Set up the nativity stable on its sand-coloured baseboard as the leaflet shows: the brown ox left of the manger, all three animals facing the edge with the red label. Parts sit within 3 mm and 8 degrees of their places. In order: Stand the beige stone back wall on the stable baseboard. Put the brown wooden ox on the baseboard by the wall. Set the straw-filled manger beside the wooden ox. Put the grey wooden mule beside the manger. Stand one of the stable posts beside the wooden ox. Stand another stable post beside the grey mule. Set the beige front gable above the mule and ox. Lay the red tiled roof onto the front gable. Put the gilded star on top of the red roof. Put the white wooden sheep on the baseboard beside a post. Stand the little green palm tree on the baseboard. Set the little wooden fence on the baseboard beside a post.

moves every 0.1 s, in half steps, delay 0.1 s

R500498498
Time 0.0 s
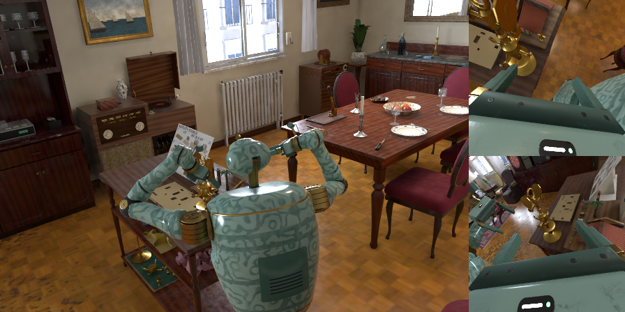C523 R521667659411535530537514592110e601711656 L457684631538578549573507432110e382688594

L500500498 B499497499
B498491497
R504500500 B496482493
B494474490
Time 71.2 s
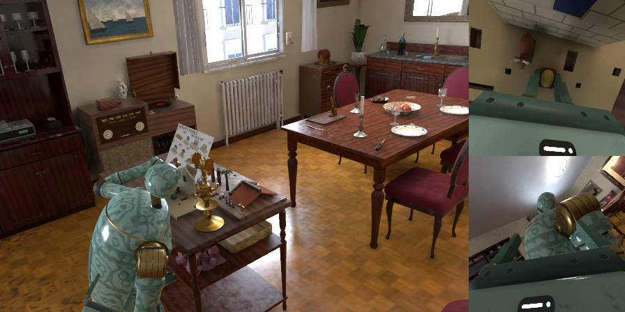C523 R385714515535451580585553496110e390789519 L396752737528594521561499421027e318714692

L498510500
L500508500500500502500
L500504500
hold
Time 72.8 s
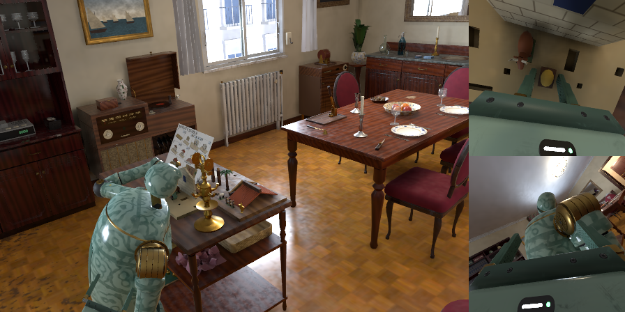C523 R385714515535451580585553496110e390789519 L396752736528594521561500420041e318714692

L506418499494500505500e517454524
L519410506491500509508e535438545
L526410517488500515500e552422557
L533412527486500520500e567416561
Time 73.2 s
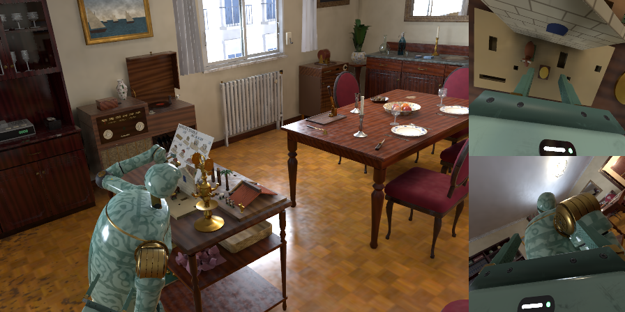C523 R385714515535450580585553496110e390789519 L398734737522596516561499421049e321704696

L540416534488500517500
L546426539490500515500
L557444546
L570466555500500500500
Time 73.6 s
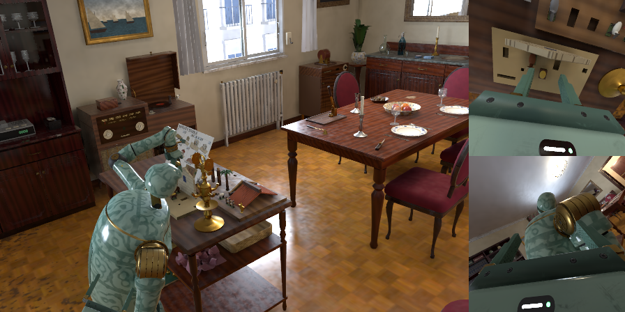C523 R385714515535450580585553496110e390789519 L407717744511599507560499420049e338686708

L575498562505500491500
L573526565510500485500
L567548565516500480500e529560541
L561560562518500478500
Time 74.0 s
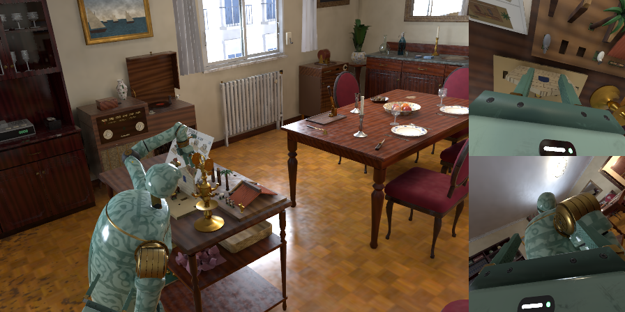C523 R385714515535451580585553496110e390789519 L425720759519597513560498420049e353689720

L554570555516502480500
L541574542512502485500
L523562524507500491500
L509544509
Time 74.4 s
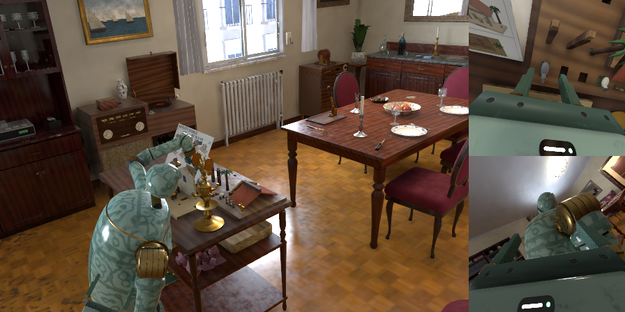C523 R385714515535451580585553496110e390789519 L433733768529594520560498420049e355697724

L502526502
L500514502
hold
hold
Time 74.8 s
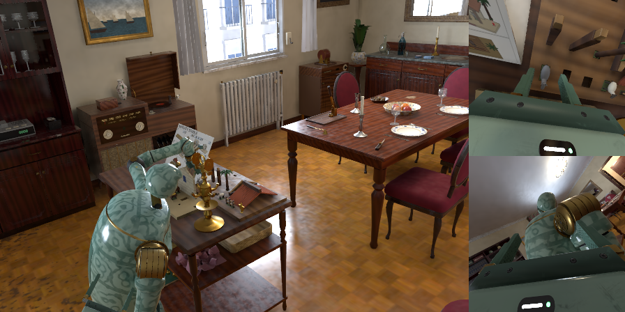C523 R385714515535451580585553496110e390789519 L434739769530593520560498420049e354699724

hold
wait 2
L500536498
L500568498502500498500
L500562500
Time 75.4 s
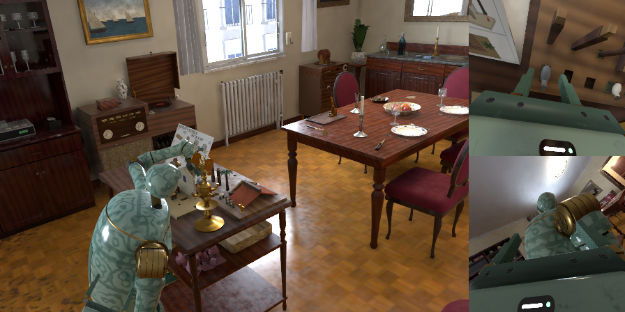C523 R385714515535450580585553496110e390789519 L434744769530593521560499420049e354700724

L498538500e498512502
L498520498
L500508500
L500502500
